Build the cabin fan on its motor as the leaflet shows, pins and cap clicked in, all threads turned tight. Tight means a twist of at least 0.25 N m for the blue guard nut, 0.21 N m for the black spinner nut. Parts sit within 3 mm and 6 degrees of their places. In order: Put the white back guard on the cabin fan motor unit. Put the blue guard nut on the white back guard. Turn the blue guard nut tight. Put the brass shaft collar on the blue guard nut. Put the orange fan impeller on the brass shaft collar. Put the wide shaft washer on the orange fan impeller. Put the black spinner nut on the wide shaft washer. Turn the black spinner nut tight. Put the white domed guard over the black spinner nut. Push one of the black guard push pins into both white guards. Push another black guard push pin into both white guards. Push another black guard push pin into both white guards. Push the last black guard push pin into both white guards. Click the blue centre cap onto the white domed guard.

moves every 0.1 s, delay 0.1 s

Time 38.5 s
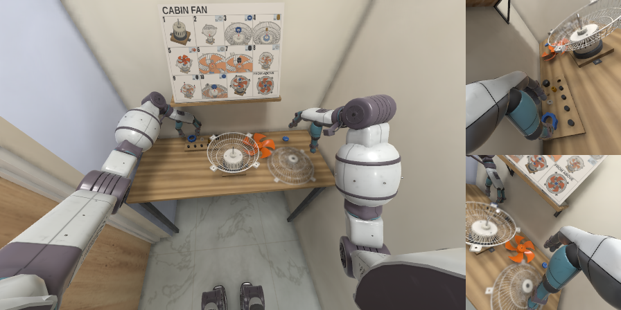C552 R572612364501599512464490593119t521486652i530630654m506630655e600643260 L435661421500600506404502472060t521483653i534402655m509402654e405604306 E495551

L499518504501501501500
L499512499
hold
hold
hold
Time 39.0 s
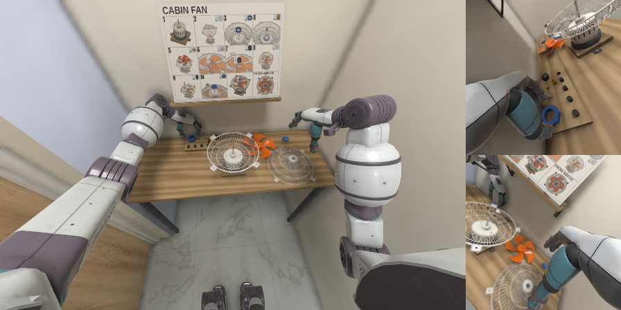C552 R572612364501599512463489592119t521486652i530630654m506630655e600643260 L434666424500600506403501474060t521483653i534402655m509402654e408603308 E495551

hold
hold
hold
L500508500
L501515500500501500500
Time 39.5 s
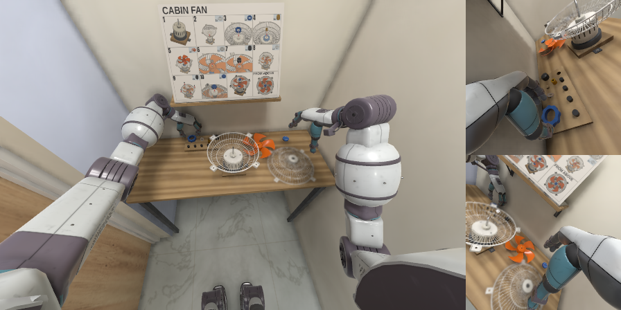C552 R572612364501599512464489592119t521486652i530630654m506630655e600643260 L434669424499600506403501474060t521483653i534402655m509402654e408603308 E495551

L501517499
L501513500
L500511500
L500508500
hold
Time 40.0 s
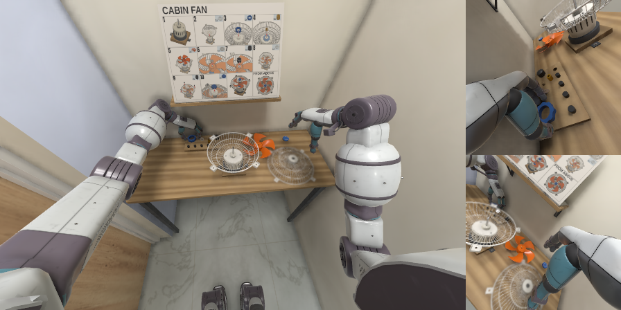C552 R572612364501599512464489592119t521486652i530630654m506630655e600643261 L434674424500600507403502475060t521483653i534402654m509402654e410603309 E495551

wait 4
Li500499501
hold
hold
L499503500t500496500i500503500m500503500
L500501500t500495500i500505500m500505500
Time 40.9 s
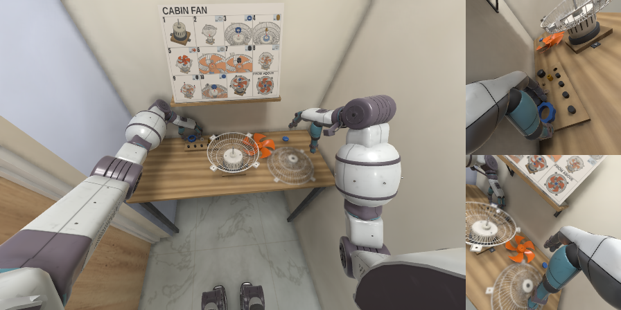C552 R572612364501599512463489592119t521486652i530630654m506630655e600643260 L434674424501600506403502475059t521482653i534403655m509402654e410603309 E495551

Lt500495500
Lt500499500i500505500m500505500
Li500506500m500505500
Li500506500
L499502500i500506500m500505500
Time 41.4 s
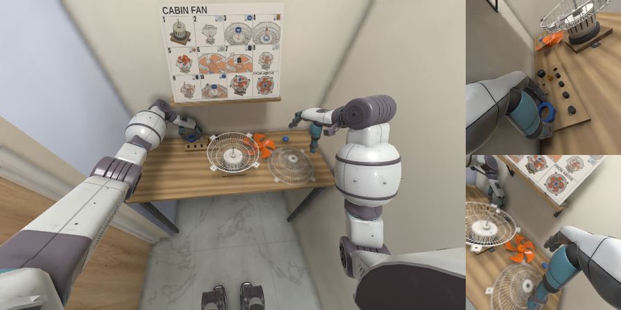C552 R572612364501599512463489592119t521486652i530630654m506630655e600643260 L434674424500600507403502475052t521482653i534408655m509410654e410603309 E495551

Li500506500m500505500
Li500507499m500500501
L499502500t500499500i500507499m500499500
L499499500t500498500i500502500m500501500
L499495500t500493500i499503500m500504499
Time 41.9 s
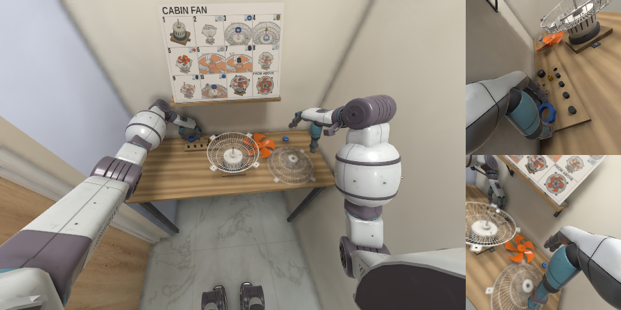C552 R572612364501599512464489592119t521486652i530630654m506630655e600643260 L434674424500600506403502475050t521482653i534413655m509411655e410603309 E495551

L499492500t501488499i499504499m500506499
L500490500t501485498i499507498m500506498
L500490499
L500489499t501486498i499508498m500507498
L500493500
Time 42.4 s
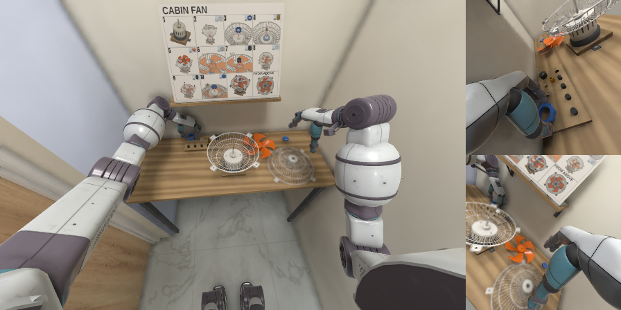C552 R572612364501599512463489592119t521486652i530630654m506630655e600643260 L434669424499600507403501475047t521480653i534413655m509413655e408603308 E495551

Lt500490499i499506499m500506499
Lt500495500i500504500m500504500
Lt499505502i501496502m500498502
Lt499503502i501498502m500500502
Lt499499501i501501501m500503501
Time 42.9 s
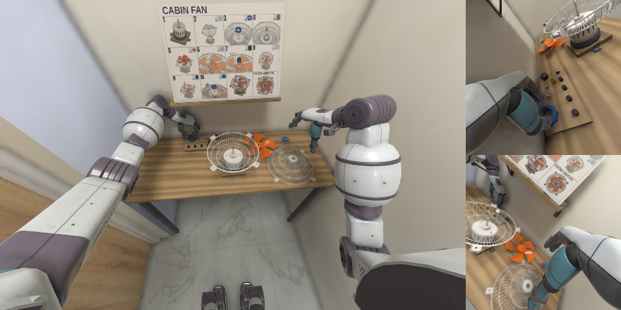C552 R572612364501599512463489592119t521486652i530630654m506630655e600643260 L434668424499600506403501475030t521469653i534419655m509420654e408603308 E495551

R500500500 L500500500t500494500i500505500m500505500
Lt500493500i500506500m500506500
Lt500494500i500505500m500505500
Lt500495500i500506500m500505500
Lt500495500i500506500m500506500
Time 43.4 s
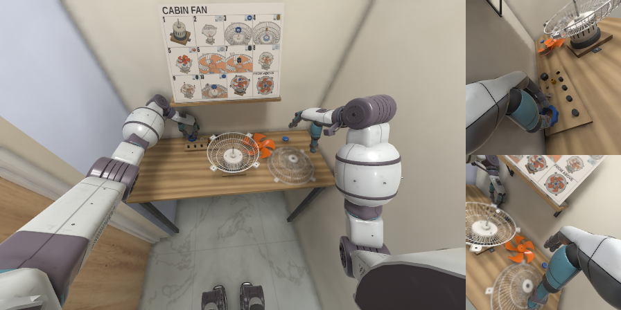C552 R572612364501599512463489592119t521486652i530630654m506630655e600643260 L434668424499600506403501475015t521462653i534426655m509427655e408603308 E495551

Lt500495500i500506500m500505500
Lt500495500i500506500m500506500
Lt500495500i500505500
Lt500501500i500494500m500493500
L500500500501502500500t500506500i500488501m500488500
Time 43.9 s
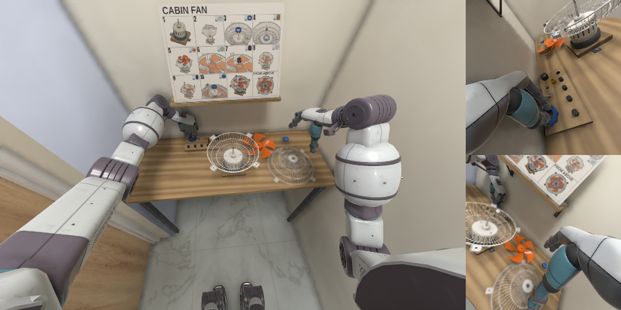C552 R572612364501599512463489592119t521486652i530630654m506630655e600643260 L434668424499600506403501475000t522455654i534434655m509435655e408603308 E495551

L500500500502503500500t500510500i500486500m500486500
L500500501502503501500t500511500i500487500m500488500
L499500501502503501500t500512500i500489499m500489500
L500499501502503500500t500512500i500489500m500489500
L500500500502502500500t500512500i500489500m500489500
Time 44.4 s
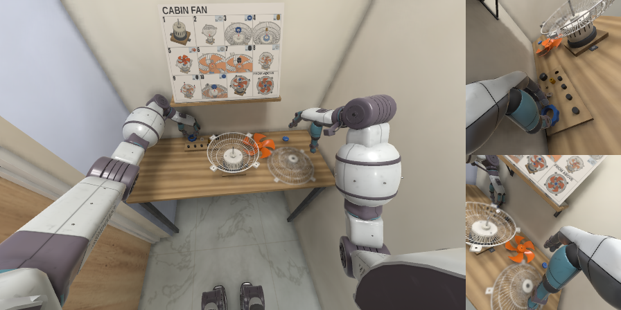C552 R572612364501599512463489592119t521486652i530630654m506630655e600643260 L434667425499599510402501480037t522471654i534413655m509413655e408603308 E495551

L500500500502502501500t500512500i500489500m500488500
L499500500502502501500
hold
hold
hold
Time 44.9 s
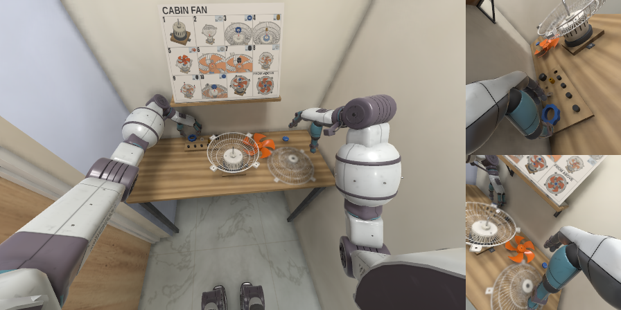C552 R572612364501599512463489592119t521486652i530630654m506630655e600643260 L434667425499599513401501483060t521482654i534402655m509401655e408604308 E495551

L500500500
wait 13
L501507500
L501513500
L501515499500500499500
L501512500
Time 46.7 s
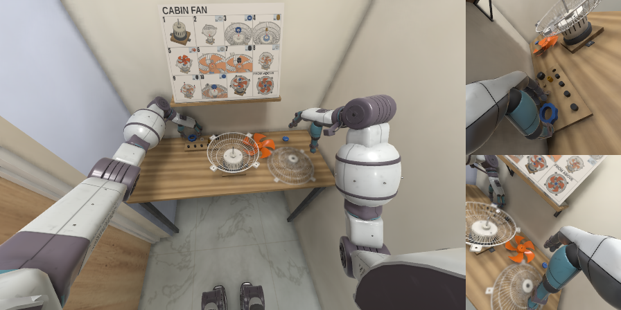C552 R572612364501599512464489593119t521486652i530630654m506630655e600643260 L434672425499599513402501483060t521482654i534402655m509401655e409604308 E495551

L500509500
L500507500
hold
hold
Li500499500
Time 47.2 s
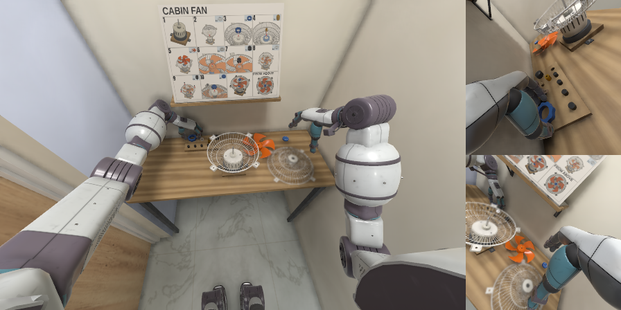C552 R572612364501599512464489592119t521486652i530630654m506630655e600643261 L434674425500599513402503483060t521482654i534403655m509401655e410604309 E495551

hold
Li500498500
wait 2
L499502501t500496500i500503500m500504500
L499501501500500502500t500494500i500504500m500505500
Lm500505500
L499501500t500500499i500505500m500505500
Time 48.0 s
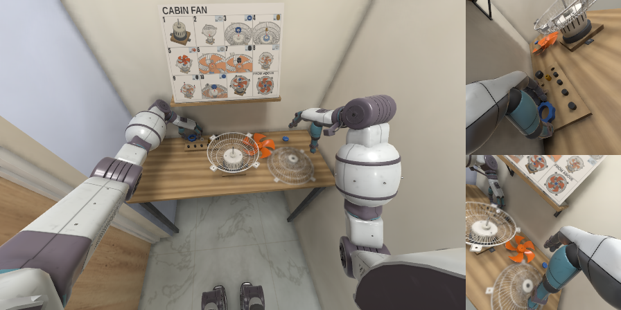C552 R572612364501599512463489592119t521486652i530630654m506630655e600643260 L434674425500599513401502483055t522480654i534404654m509406655e410604308 E495551

L500501500t500501500i500505500m500505500
Lm500505500
Li500505500m500506500
Li500505500m500501500
Li500505500
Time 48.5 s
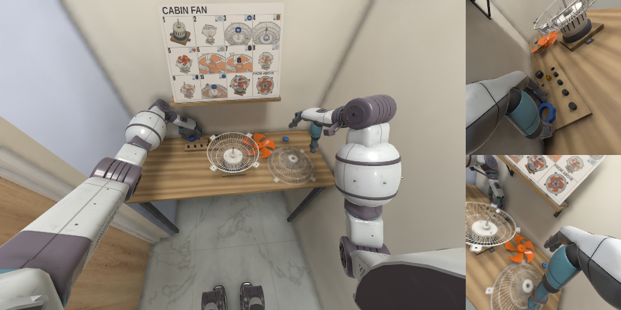C552 R572612364501599512464489592119t521486652i530630654m506630655e600643260 L434673425499599513401502483052t521482654i534409655m509412655e410604308 E495551

L499501500i500505500
L499498500i500505500
L499495500i500502500
L500492500t500493499m500503499
L500491499t501488498i499503499m500505498
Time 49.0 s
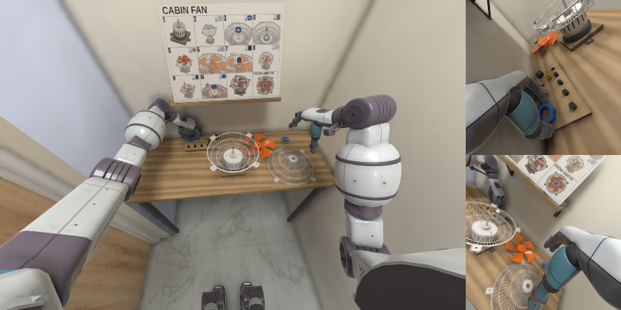C552 R572612364501599512463489592119t521486652i530630654m506630655e600642260 L434672425499599513401501483050t521483654i534413655m509411655e409604308 E495551

L500489499t501485498i499505499m500506498
L500489500i499506498
L500493500i499507499m499507499
L500498500
hold
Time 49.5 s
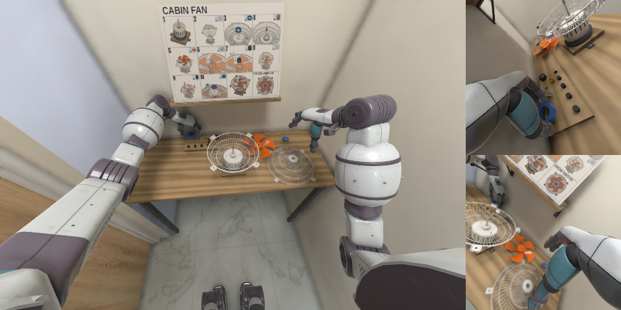C552 R572612364501599512464489592119t521486652i530630654m506630655e600643260 L434667425499599513401501483047t522480653i533412655m509412655e408604307 E495551

hold
L502496492500496500500
L505491481500492500500
L508488470501488500500
L511483464501485499500
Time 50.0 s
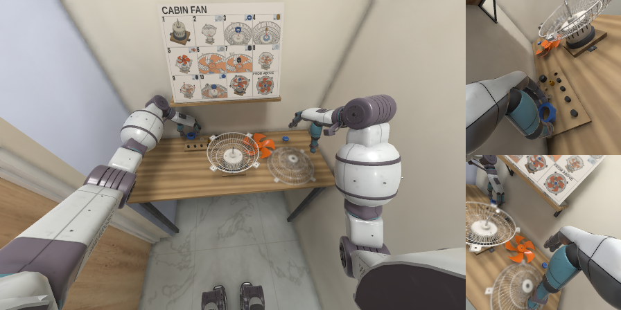C552 R572612364501599512463489592119t521486652i530630654m506630655e600643260 L436665419497599513403501475047t522480653i533412655m509413655e401613297 E495551

L512481459501483499500
L514479459502482499500
L515478460501481499500
L517477463501481499500
L519475466501481499500
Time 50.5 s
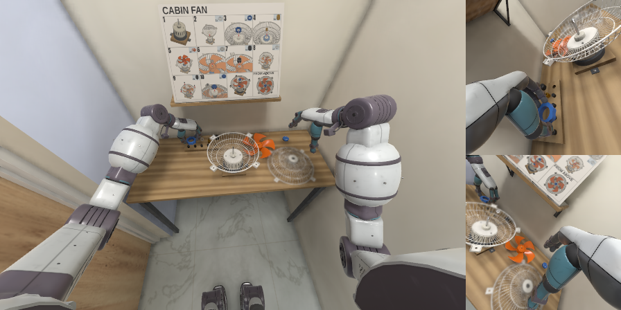C552 R572612364501599512463489592119t521486652i530630654m506630655e600643260 L444652396493599515419503441047t522480653i533412655m509413655e391627273 E495551

L522474469500481500500
L526472474499481500500
L531473478499481500500
L536474482498482501500
L542475485498482502500
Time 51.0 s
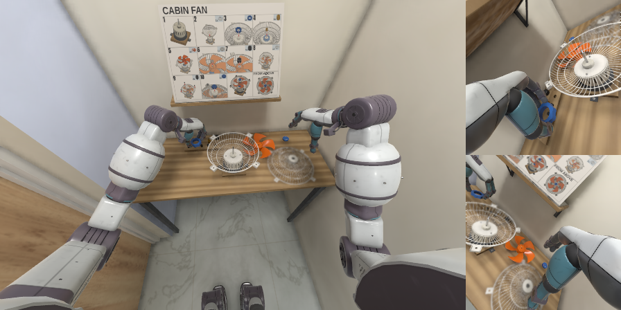C552 R572612364501599512463489592119t521486652i530630654m506630655e600643260 L456639383489599511442503418047t522480653i533412655m509413655e398634269 E495551

L547477488498481502500
L551481490498481502500
L554486490498482502500
L556491490499482502500e539495526
L556499491499482502500t500487499e522485531
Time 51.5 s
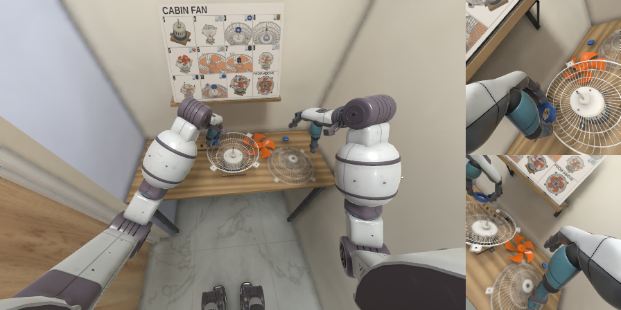C552 R572612364501599512464490593119t521486652i530630654m506630655e600643260 L482628376485599504474499403047t522480653i533412655m508413655e421635280 E495551

L552508493499483502500e513479533
L534523495499489501500e498483521
L514534498500496500500e488494504
L501534500e489503492
L499527500e494507490
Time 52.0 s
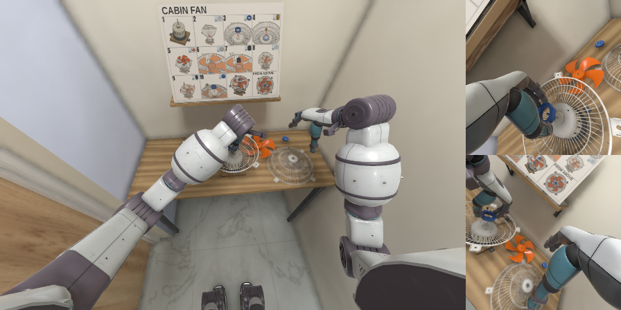C552 R572612364501599512464490593119t521486652i530630654m506630655e600643260 L500639373481598500495499400047t521480653i533412655m509413655e420630288 E495551

L500514500
hold
hold
hold
hold
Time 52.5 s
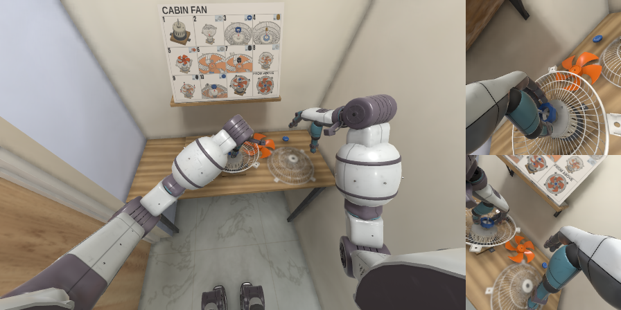C552 R572612364501599512464489592119t521486652i530630654m506630655e600642260 L500644373482598500494499400047t521480653i533412655m509413655e420631286 E495551

hold
hold
hold
L499505500501499500500
L499509500502499500500
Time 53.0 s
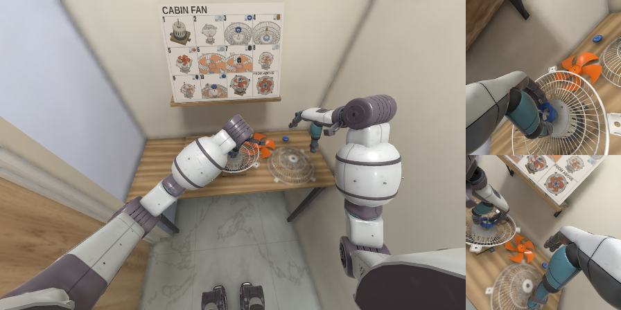C552 R572612364501599512464489592119t521486652i530630654m506630655e600642260 L500645373482598500495499400047t521480653i533412655m508413655e419631286 E495551

L499510500
L500508500
L500508500
L500507500
hold
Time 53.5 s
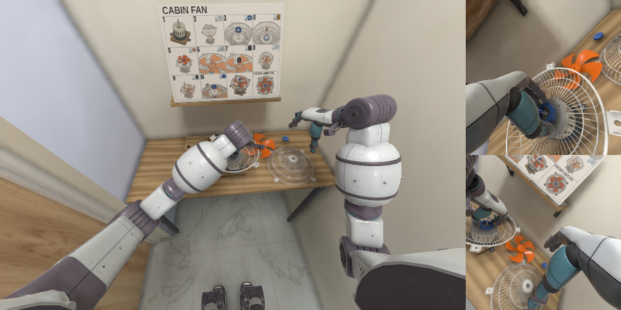C552 R572612364501599512464489592119t521486652i530630654m506630655e600643260 L500649374482598502495501400047t521480654i533413655m508413654e419633284 E495551

L499503500
hold
hold
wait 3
L499503500499514500500
L500503499499529500500
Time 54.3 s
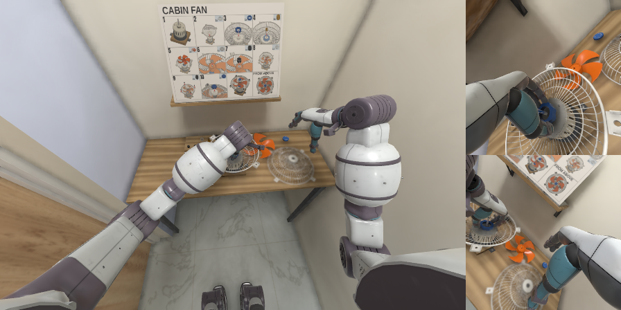C552 R572612364501599512464489592119t521486652i530630654m506630655e600643260 L500649374482598503487501401047t521480654i533413655m508413654e416632284 E495551

L500502499499535500500e461485500
L499502499499535499500
L499502499499535499500
L499502499499535499500
L499502499499535499500t499486498m501505498
